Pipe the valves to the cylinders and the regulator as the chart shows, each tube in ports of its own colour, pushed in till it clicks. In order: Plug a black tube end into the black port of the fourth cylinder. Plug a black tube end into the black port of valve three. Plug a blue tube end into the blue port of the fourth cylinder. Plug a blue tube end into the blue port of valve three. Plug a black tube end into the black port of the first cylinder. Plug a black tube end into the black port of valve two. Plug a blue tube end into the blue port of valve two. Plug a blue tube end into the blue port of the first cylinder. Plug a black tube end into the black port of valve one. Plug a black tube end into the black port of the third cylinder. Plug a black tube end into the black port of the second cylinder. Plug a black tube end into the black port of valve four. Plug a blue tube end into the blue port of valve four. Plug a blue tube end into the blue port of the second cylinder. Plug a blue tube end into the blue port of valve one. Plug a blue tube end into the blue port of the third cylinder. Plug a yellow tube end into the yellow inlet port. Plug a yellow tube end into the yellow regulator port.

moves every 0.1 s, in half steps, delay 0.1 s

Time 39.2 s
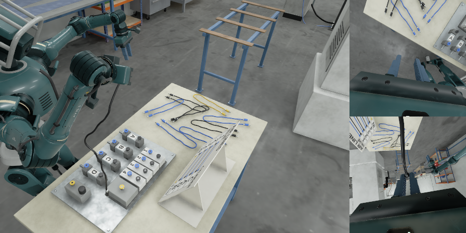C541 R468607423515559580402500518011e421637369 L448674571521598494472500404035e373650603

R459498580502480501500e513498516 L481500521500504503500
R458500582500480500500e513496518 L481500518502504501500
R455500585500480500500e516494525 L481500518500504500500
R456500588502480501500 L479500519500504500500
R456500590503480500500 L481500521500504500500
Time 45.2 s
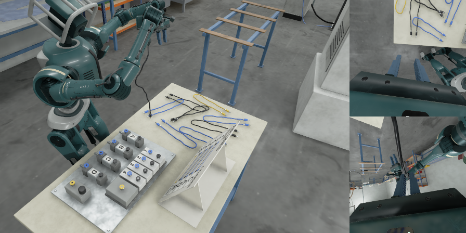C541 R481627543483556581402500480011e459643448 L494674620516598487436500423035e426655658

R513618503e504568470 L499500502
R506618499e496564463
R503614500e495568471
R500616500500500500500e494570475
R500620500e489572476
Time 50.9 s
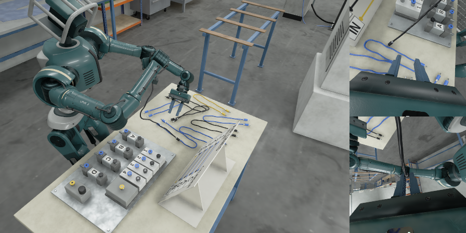C541 R482663529475561575405500468011e455662434 L515729520471574440410500544035e472683600

hold
hold
hold
hold
hold
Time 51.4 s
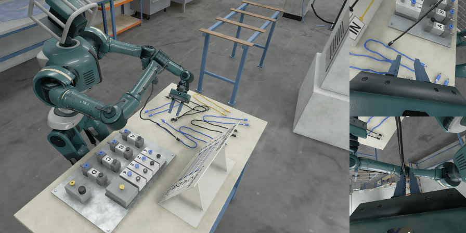C541 R482663529475561575405500468011e455662434 L515729520471575440410500544035e472683600

L511504496503488500513
L523514487507476498500
L532532469511468496500
L534546451514462496500
L529554438512468497500e505504445
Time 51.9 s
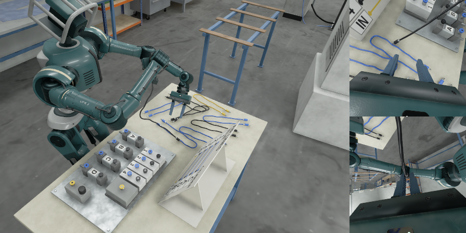C541 R482663529475561575405500469011e455662434 L520734516483578440404500527048e473684596

L520556434507476498500
L513550436504482498500
L507546444504488498500
L503538451
L501530460501498498500
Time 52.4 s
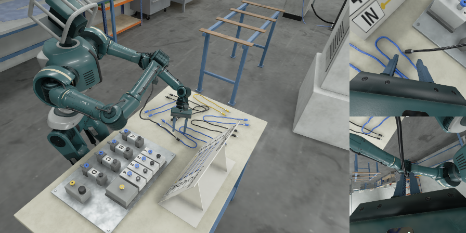C541 R482663529475561575405500469011e455662434 L524747500494582443400500509048e472688579

L498520473
L498514483500498500460
L499506492500498500460
L500502497500500500460
L500500500500500500465
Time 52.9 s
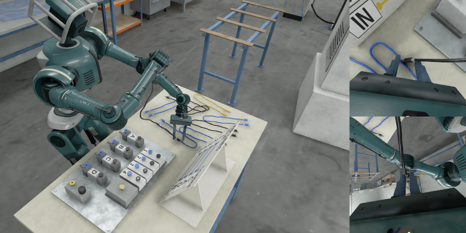C541 R482663529475561575405500468011e455662434 L524752494495582443400500508031e471689573

L500498500500500500500
hold
hold
hold
hold
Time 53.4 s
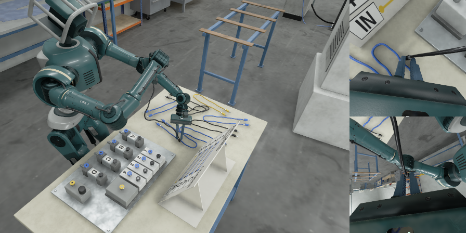C541 R482663529475561575405500468011e455662434 L525750494496582443400501508013e471689574

hold
hold
R500506490494490498500 L494496501
R500514477487476494500 L494476501
R498526460476460488500 L497450498499502502500
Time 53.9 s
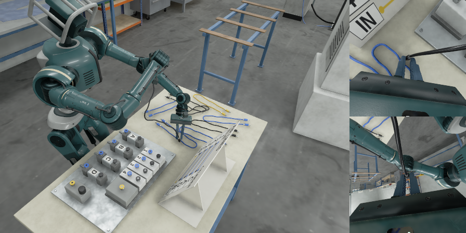C541 R482664528472563572407501464011e456661436 L524749494496582443400500508012e472688574

R495534445467446481500 L500428497497502500500e514464521
R494542437463436473500 L498424493492504501500e512464520
R495546429463430466500e502454514 L496432492489506501500
R495546429469430462500e488434493 L496438489488508503500
R496542431474434462500e476424478 L497440488488508503500
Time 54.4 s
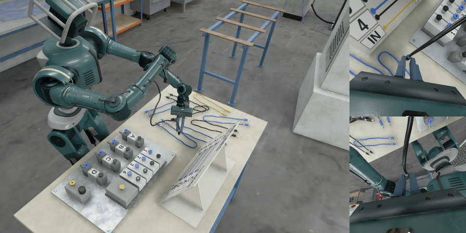C541 R481674512461587530440501420011e457650440 L523731492493578438401500512012e474680579

R496542431480434458500e471444466 L496442486488506503500
R496542431485434458500e469478452 L496444489487506500500
R495542432491434457500e466504440 L497446490489506501500
R495542432497434456500 L497452490490504503500
R495542432502434456500 L497462490496500502500
